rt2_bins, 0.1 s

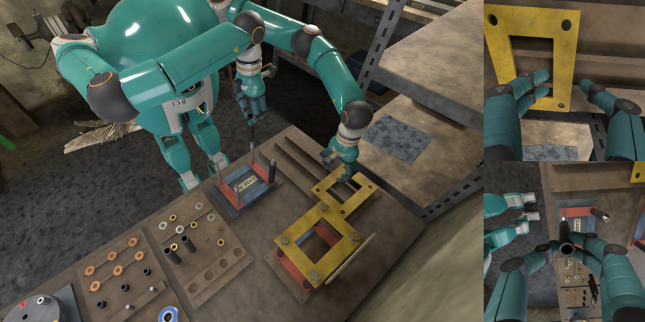R 398 64 242, 2 -2 -100, 100 -1 2, 10, tips 0 -14 144, 12 13 146, -12 14 146. L 624 231 59, 4 -1 -100, -100 0 -4, 42, tips 0 30 146, 12 -29 147, -12 -29 146. Base. Camera 794 -252 705, -49 34 -80, 62 78 -5

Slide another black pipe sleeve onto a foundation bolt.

0 128 128 125 128 128 128 255 128 128 128 128 128 128 128 128 128 128 128 128 128 128 128 171 128 128 128 128 128 128 128 128 128 128 128 128
